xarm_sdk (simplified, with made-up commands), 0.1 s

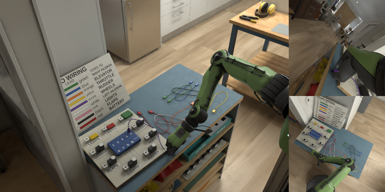R 405 -356 898, 27 -13 -95, 93 30 22, 7, tips 15 32 123, 15 62 125, 6 45 63, -11 44 55. Base. Camera 824 313 1941, -30 -69 -66, -90 44 -4
arm.set_servo_cartesian([404.7, -355.6, 898.1, 167.2, 11.7, 105.2])
arm.set_gripper_position(59)
arm.move_thumb(15.5, 31.7, 123.3)
arm.move_index(15.3, 61.8, 125.2)
arm.move_middle(6.2, 44.8, 62.9)
arm.move_ring(-10.8, 43.8, 55.3)
base.move(0.0, 0.0, 0.0)

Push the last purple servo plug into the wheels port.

arm.set_servo_cartesian([404.6, -355.9, 899.9, 167.6, 12.0, 105.3])
arm.set_gripper_position(92)
arm.move_thumb(16.5, 27.7, 124.3)
arm.move_index(15.0, 62.1, 125.1)
arm.move_ring(-10.8, 43.9, 55.3)
base.move(0.1, 0.0, 0.0)
